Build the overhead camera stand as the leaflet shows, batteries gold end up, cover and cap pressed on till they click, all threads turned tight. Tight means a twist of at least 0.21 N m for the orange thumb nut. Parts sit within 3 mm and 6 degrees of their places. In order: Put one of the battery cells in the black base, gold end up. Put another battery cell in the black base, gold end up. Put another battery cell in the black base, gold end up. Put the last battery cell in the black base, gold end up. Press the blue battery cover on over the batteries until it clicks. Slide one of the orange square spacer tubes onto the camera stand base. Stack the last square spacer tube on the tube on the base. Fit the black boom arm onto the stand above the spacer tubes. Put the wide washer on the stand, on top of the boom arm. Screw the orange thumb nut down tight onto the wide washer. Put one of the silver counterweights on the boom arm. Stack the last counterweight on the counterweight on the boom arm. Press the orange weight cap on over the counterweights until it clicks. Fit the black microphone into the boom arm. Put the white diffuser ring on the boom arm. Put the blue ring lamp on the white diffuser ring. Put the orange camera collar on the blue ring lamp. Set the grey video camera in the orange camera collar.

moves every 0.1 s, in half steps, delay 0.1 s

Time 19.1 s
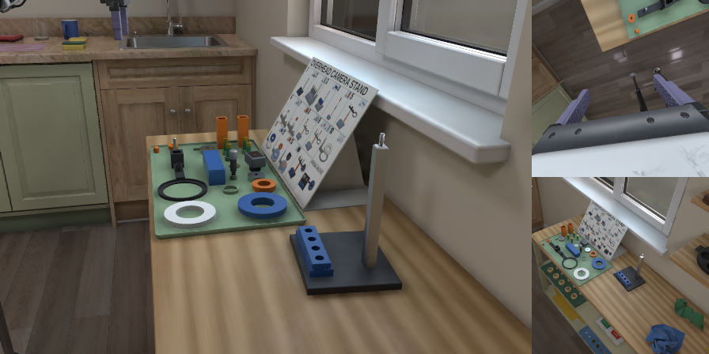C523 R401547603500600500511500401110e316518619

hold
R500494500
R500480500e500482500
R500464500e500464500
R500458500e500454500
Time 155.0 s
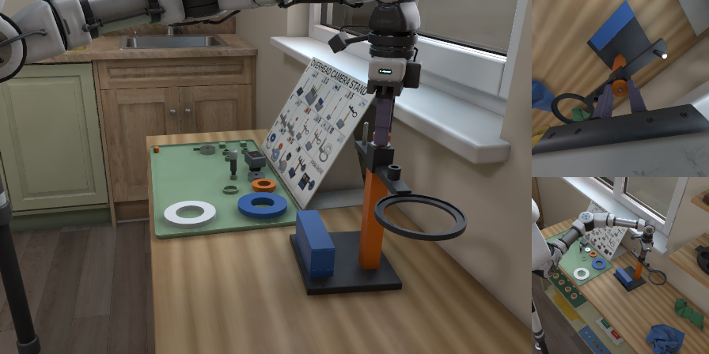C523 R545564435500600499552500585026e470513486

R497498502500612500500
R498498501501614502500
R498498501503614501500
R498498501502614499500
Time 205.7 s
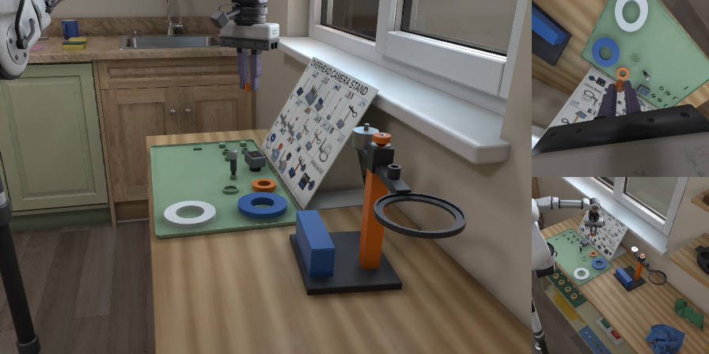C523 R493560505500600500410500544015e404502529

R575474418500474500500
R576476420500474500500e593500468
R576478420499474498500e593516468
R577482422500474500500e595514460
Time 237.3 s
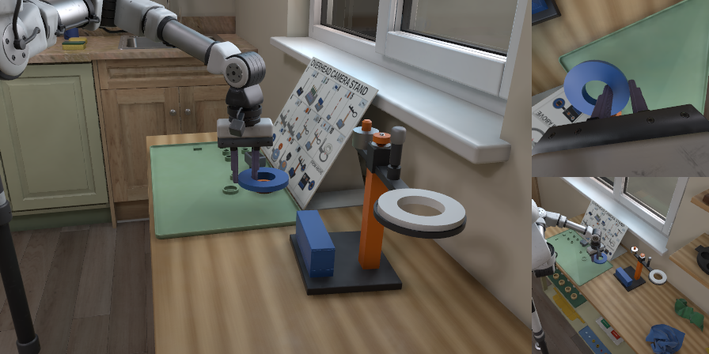C523 R490601492500600500400500491029e412516531

R514396461e513452487
R520400451e525450483
R521406441e533456481
R525414432497500499500e540460476
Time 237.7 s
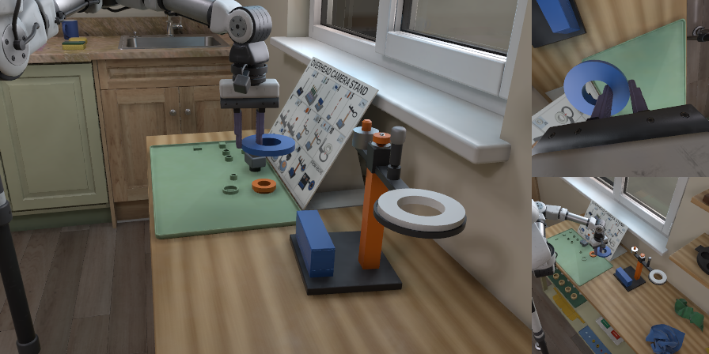C523 R493580483500600499401500490029e416507528

R527422424e546464472
R530432417497500499500
R533436411497500499500
R534446405496500500500
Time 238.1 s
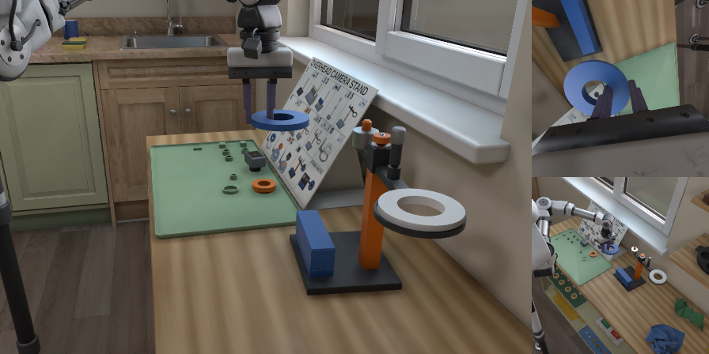C523 R498565467500600498401500490029e427500521

R535454402e575496458
R536460400497500499500e579514457
R536462397e579506448
R536464397496500498500
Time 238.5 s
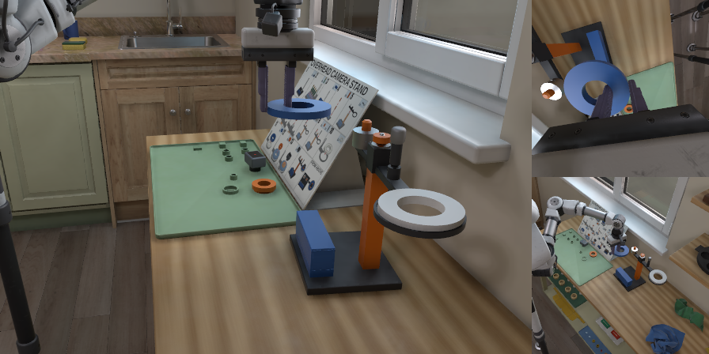C523 R505556450500600496401499490029e439499515

R535464398
R535464398496500500500
R537464399496500500500
R542472398
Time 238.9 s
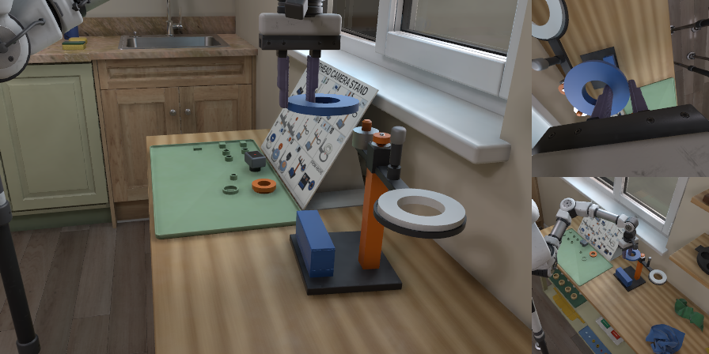C523 R513548427499600493401499490029e456496498

R547480400496498498500
R558498405
R570516414496500498500
R577534426496500498500
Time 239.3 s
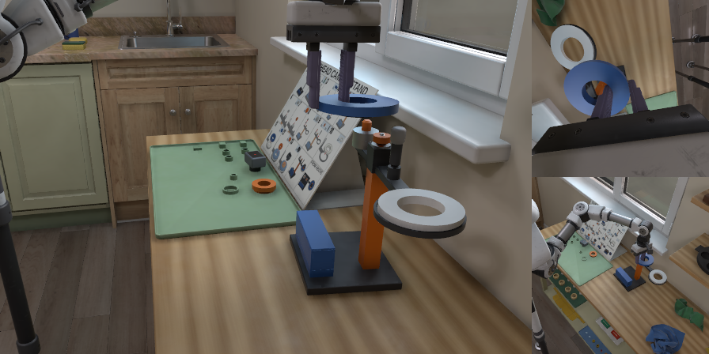C523 R523545407500600491401499489029e468497480

R578548435496500498500
R566564451
R549576466
R527572484499500498500
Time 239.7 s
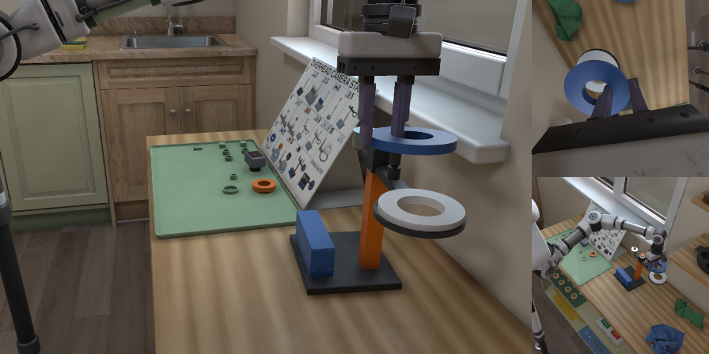C523 R536554395500599490401499490029e475503468

R510556494
R501532502e502522511
hold
hold
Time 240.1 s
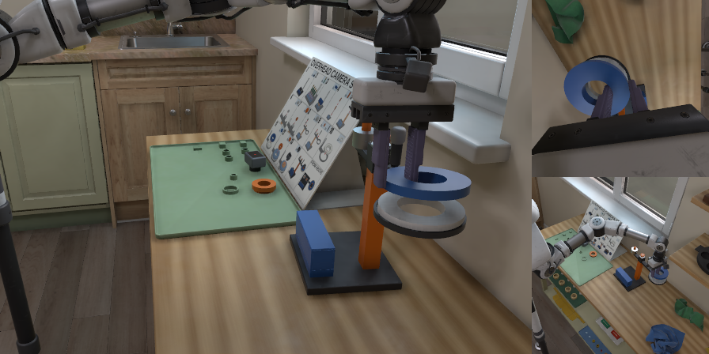C523 R539566393500599489401499489029e477510466

hold
R502510499
R501520497502500499500
R501524497
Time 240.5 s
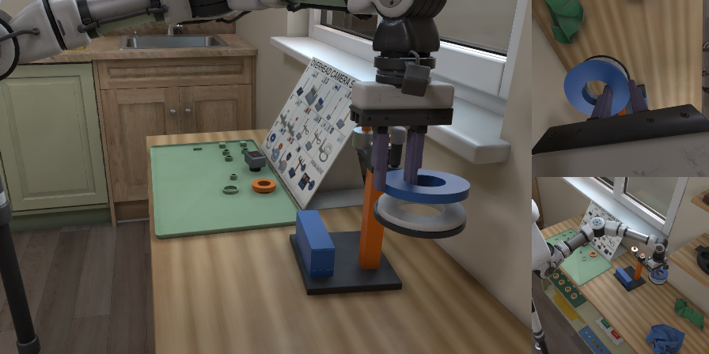C523 R540567393500599489401499489029e477510466

R499516498
R499508503499498498500
R499504505
hold
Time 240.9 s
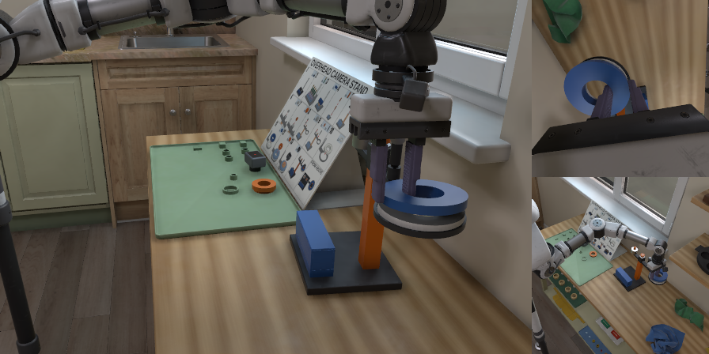C523 R539570393501599490401500489029e477511466

hold
R500502500505500501500
R500504500510500501500
R502506499513500502500
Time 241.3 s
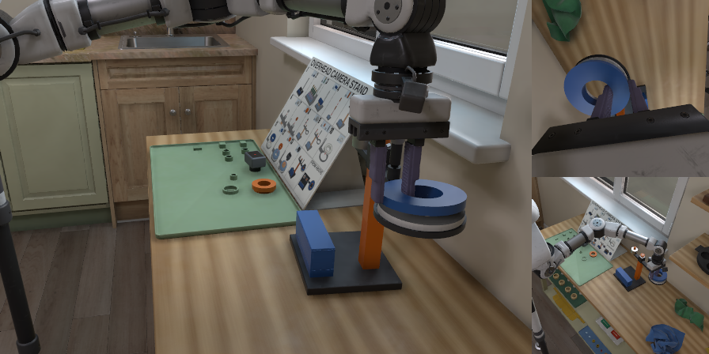C523 R539571393501600493401500489029e478511465

R502506499514500501500
R500504500
R500504500506500499500
R501502502503500501500
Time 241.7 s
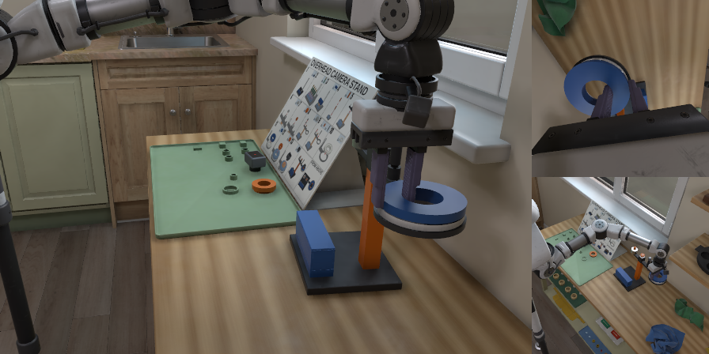C523 R540572393501600499401500489029e478510461

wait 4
R499500498
hold
hold
hold
R500502500500500500513
hold
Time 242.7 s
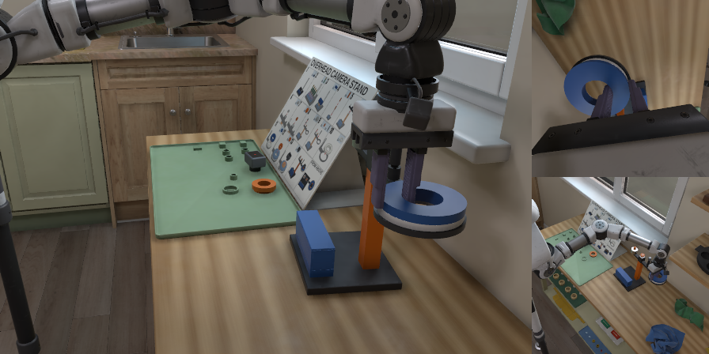C523 R540572393500600500401500489029e479510460

hold
hold
hold
hold
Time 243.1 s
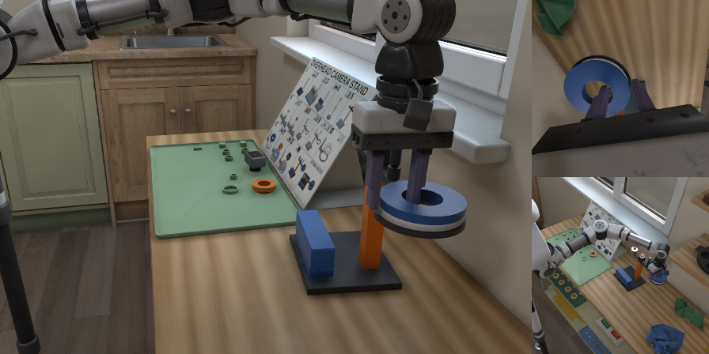C523 R539572393500600500401500489042e479511460

R500488500
R500470500
R488456514500502500528
R465456539500508500500
R448464566500510500500
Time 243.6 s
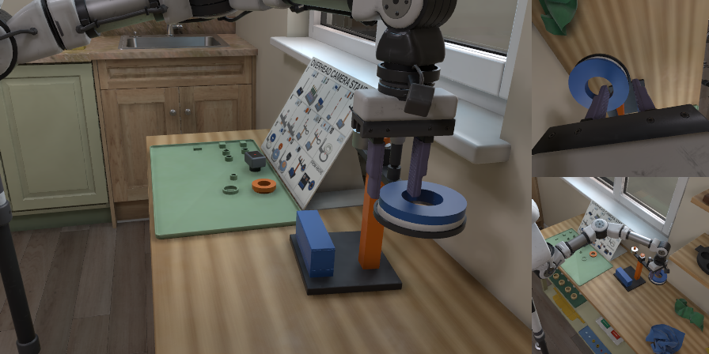C523 R539567394500600500401500489042e478508461

R439474581500512500500
R437486589500514500500
R437494593501516502500
R441500596501516502500
